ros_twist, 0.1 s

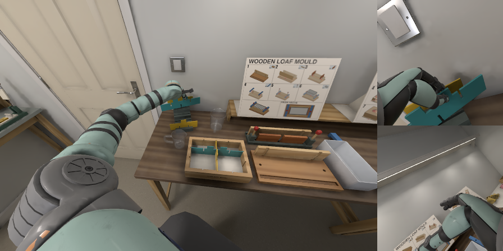R 412 -410 485, 51 86 1, 85 -50 18, 81, tips 13 -10 103, 18 89 104, 3 90 105. L 650 449 162, 41 -13 -90, -68 -70 -21, 0, tips 13 -33 104, 19 -45 105, 3 -43 105. Base. Head 33 42. Camera 92 46 591, 59 41 -70, 54 -84 -3

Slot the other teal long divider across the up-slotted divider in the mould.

right_twist: {linear: {x: 0.000, y: 0.000, z: 0.000}, angular: {x: 0.00, y: 0.00, z: 0.00}}
right_gripper: {position: 0.081}
right_thumb: {thumb_x: 0.000, thumb_y: 0.000, thumb_z: 0.000}
right_index: {index_x: 0.000, index_y: 0.000, index_z: 0.000}
right_middle: {middle_x: 0.000, middle_y: 0.000, middle_z: 0.000}
left_twist: {linear: {x: -0.002, y: 0.000, z: 0.061}, angular: {x: 0.00, y: 0.00, z: 0.00}}
left_gripper: {position: 0.000}
left_thumb: {thumb_x: 0.000, thumb_y: 0.000, thumb_z: 0.000}
left_index: {index_x: 0.000, index_y: 0.000, index_z: 0.000}
left_middle: {middle_x: 0.000, middle_y: 0.000, middle_z: 0.000}
cmd_vel: {linear: {x: 0.000, y: 0.000}, angular: {z: 0.00}}
head: {pan: 0.00, tilt: 0.00}
